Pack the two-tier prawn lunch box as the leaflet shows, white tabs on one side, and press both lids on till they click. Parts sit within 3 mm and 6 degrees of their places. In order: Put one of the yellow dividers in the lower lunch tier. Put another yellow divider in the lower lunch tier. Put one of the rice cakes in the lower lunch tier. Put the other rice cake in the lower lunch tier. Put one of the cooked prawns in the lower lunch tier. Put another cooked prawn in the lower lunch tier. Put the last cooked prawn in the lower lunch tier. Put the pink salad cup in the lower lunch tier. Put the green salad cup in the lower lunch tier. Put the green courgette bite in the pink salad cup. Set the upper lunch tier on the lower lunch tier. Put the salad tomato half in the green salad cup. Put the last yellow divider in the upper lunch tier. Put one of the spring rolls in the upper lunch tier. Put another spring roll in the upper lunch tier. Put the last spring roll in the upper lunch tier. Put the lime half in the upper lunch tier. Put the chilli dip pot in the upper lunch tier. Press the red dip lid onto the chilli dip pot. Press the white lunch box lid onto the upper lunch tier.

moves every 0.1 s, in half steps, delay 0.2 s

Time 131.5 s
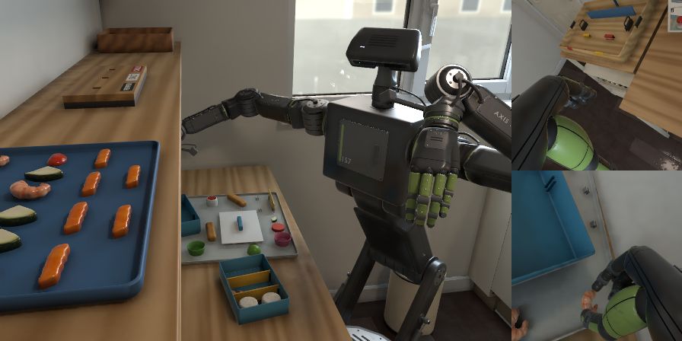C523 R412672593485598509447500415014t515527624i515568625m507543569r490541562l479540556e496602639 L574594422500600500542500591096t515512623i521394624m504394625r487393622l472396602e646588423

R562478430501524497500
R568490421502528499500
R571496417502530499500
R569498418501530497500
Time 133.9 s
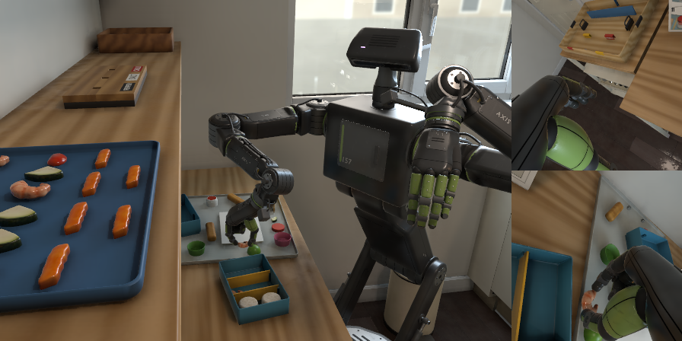C523 R497664494510598516403506523014t515527624i516568625m507543569r490541562l479540556e482598542 L575594421500600500542500591096t515512623i521394624m504394625r487393622l472396602e647587423

R556508436497524499500e562492425
R536532460497514499500e539532454
R518536484499506498500e516548480
R503516498e502530496
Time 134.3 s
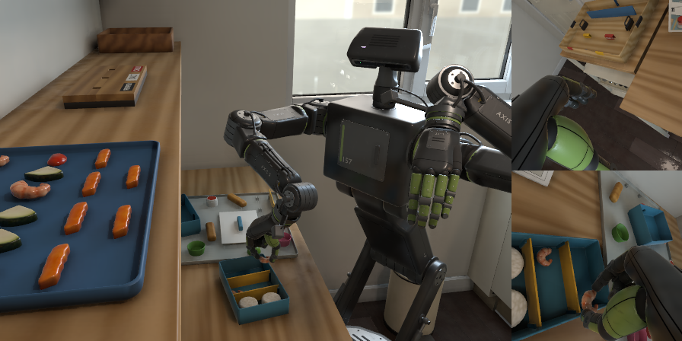C523 R511666478513598513410506542014t515527624i516568625m507543569r490541562l479540556e495597526 L575594421500600500542500591096t515512623i521394624m504394625r487393622l472396602e646587423

R499502503
R499498503498500501500
hold
hold
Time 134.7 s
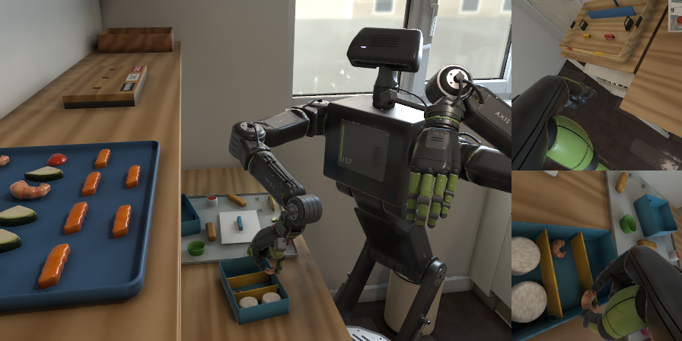C523 R512670477514598513410507544014t515527624i516568625m507543569r490541562l479540556e495601525 L575594421500600500542500591096t515512623i521394624m504394625r487393622l472396602e646587423

R502498503
R498500504
R486510500
R475522494500498500500
